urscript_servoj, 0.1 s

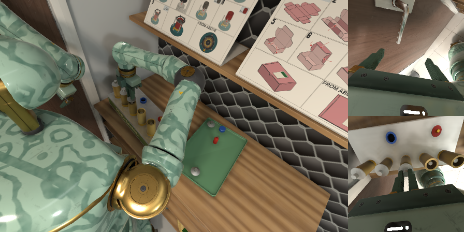R joints 114 5 -101 83 136 -99 131, 484 26 197, -1 0 -100, -43 -90 1, 12. L joints 160 21 -131 138 156 -108 103, 310 251 283, 2 67 -74, -25 -72 -65, 110. Torso joints 288. Base. Camera -32 -308 772, 63 15 -76, 32 -94 8
servoj([1.9828, 0.0952, -1.7701, 1.4488, 2.3758, -1.7252, 2.2793]) # right
rq_move(226) # right
servoj([2.7851, 0.3581, -2.2913, 2.4101, 2.7270, -1.8935, 1.7999]) # left
rq_move(0) # left
set_torso([0.288])
set_base([0.000, 0.000, 0.0000])

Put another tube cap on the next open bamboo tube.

servoj([1.9753, 0.0991, -1.7716, 1.4547, 2.3636, -1.7168, 2.2768]) # right
rq_move(254) # right
set_base([0.000, 0.000, 0.0002])
